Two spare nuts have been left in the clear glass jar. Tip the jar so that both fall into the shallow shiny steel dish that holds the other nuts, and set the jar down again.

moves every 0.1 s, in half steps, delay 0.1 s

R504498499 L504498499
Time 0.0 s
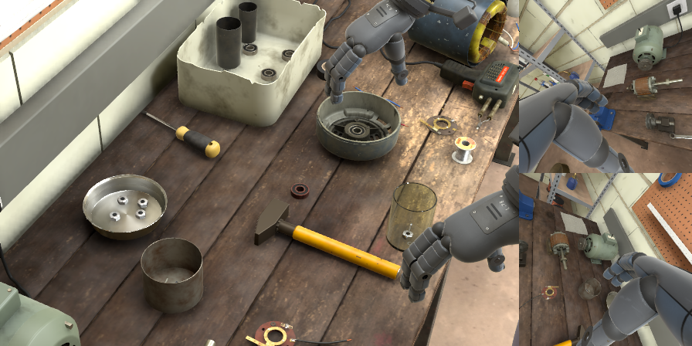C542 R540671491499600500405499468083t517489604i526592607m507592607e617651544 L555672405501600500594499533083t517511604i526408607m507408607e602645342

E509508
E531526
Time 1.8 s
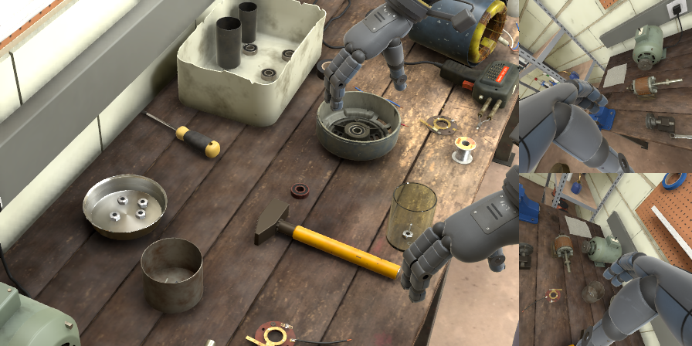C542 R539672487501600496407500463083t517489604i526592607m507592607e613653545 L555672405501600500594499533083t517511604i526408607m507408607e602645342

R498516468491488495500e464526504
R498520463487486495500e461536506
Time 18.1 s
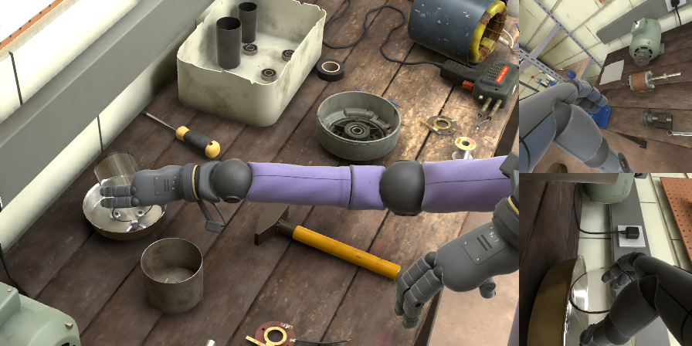C542 R448758525438555557421463450068t516499606i526582607m507582607e567738509 L555683405501600500594499533083t517511604i526408607m507408607e602653341

R505496496505500502500
R505496497505500502500
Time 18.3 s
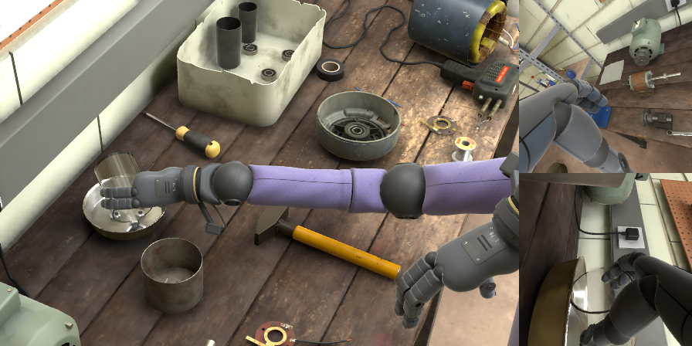C542 R448758525438553557422463450068t516499606i526582607m507582607e567739509 L555683405501600500594499533083t517511604i526408607m507408607e602653341

hold
R504496498
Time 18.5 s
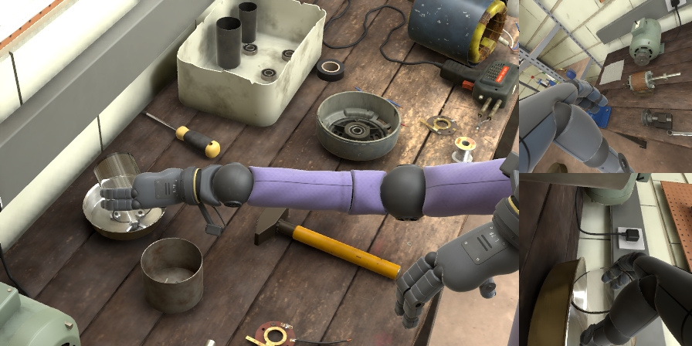C542 R448758525438552558422464449068t516499606i526582607m507583607e567739509 L555683405501600500594499533083t517511604i526408607m507408607e602653341

hold
hold
R505496497503502501500t500534497i500475497m500487500
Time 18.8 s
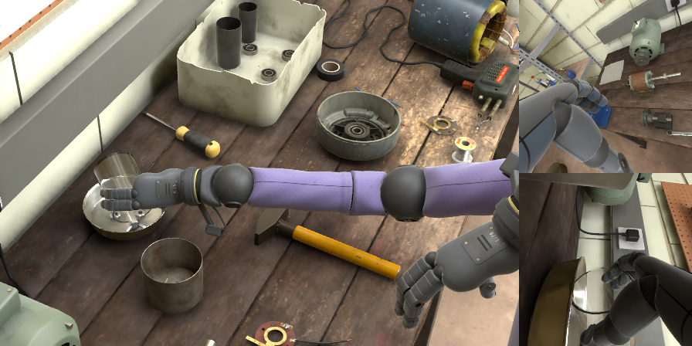C542 R448758525438552558422464449068t516499606i526582607m507583607e567739509 L555683405501600500594499533083t517511604i526408607m507408607e602653341

R505496497505502502500t500536497i500474497m500486500
R506496495506502504500
